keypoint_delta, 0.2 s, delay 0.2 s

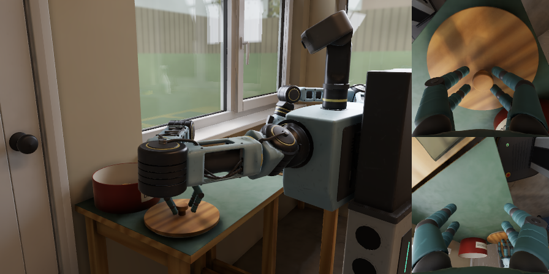R 234 344 1199, -33 93 -16, 42 -1 -91, 80, tips 18 -48 131, 19 48 131, -19 48 131, -19 -48 131. L -70 423 889, 0 100 0, -97 0 -25, 37, tips 19 27 131, 19 -26 131, -19 -26 131, -19 26 131. Base. Camera 466, 0 24 97, 100 1 0

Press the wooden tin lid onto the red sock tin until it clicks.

R500500500498500504502500495t500499500i500500500m500500500r500500500 L500510500495499499504499501t500500500m500500500r500500500 B500500500
